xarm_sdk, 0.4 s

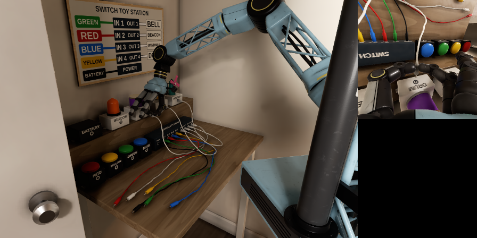R 666 449 166, -25 26 -93, -65 67 36, 3, tips 0 -15 159, 30 100 173, 0 11 161, -30 101 173. Base. Camera -346 504 528, 92 -17 -35, -18 -98 0
arm.set_servo_cartesian([665.8, 448.6, 166.0, 158.7, 0.0, -135.8])
arm.set_gripper_position(17)
arm.move_thumb(0.0, -15.3, 158.5)
arm.move_index(30.3, 100.5, 173.5)
arm.move_middle(0.0, 11.1, 161.2)
arm.move_ring(-30.3, 100.7, 173.2)
base.move(0.0, 0.0, 0.0)

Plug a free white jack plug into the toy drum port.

arm.set_servo_cartesian([667.1, 449.4, 165.1, 159.1, 0.2, -135.8])
arm.set_gripper_position(0)
arm.move_thumb(0.0, 6.7, 142.5)
arm.move_index(30.3, 101.5, 172.8)
arm.move_middle(0.0, -22.9, 133.2)
arm.move_ring(-30.3, 101.5, 173.0)
